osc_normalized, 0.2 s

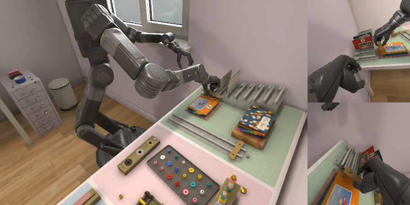R 525 -302 71, 23 -8 -97, 89 43 17, 10, tips 15 28 125, 15 63 126, 6 43 72, -10 41 65, -21 39 58. L 491 -41 116, -6 -37 -93, -80 58 -18, 31, tips 15 -24 124, 21 -70 125, 4 -69 125, -12 -70 122, -28 -72 109. Base. Camera 1 -998 644, 21 77 -60, 95 -31 -7

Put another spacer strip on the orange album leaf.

[0.003, 0.008, -0.047, 0.001, -0.013, 0.001, 0.87, 0.000, 0.000, 0.000, 0.000, 0.000, 0.000, 0.000, 0.000, 0.000, 0.000, 0.000, 0.000, 0.000, 0.000, 0.000, 0.000, 0.000, 0.000, 0.000, 0.000, 0.000, 0.35, 0.000, 0.000, 0.000, 0.000, 0.000, 0.000, 0.000, 0.000, 0.000, 0.000, 0.000, 0.000, 0.000, 0.000, 0.000, 0.000, 0.000, 0.000]
